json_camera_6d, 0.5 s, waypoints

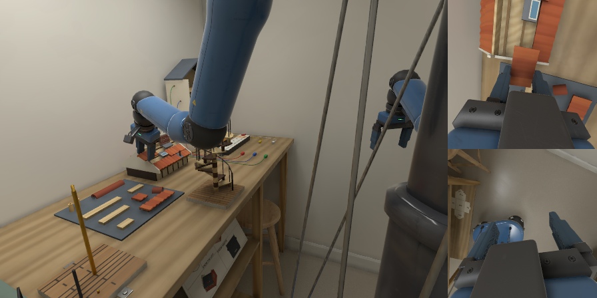R 587 -15 881, 8 88 46, 99 -10 2, 94. L -292 16 925, -19 73 66, 83 47 -29, 41. Base. Camera 1235, -4 -95 -31
{"right": {"position": [0.587, -0.015, 0.881], "rotation": [-0.065, -0.456, 0.888, 0.995, -0.102, 0.020], "gripper": 0.094}, "left": {"position": [-0.292, 0.016, 0.925], "rotation": [0.520, -0.495, 0.696, 0.833, 0.473, -0.286], "gripper": 0.041}, "base": [0.000, 0.000, 0.000]}

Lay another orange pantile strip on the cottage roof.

{"right": {"position": [0.587, -0.015, 0.881], "rotation": [-0.065, -0.456, 0.888, 0.995, -0.102, 0.020], "gripper": 0.094}, "left": {"position": [-0.268, 0.011, 0.969], "rotation": [0.552, -0.498, 0.669, 0.788, 0.575, -0.221], "gripper": 0.031}, "base": [0.000, 0.000, 0.000]}
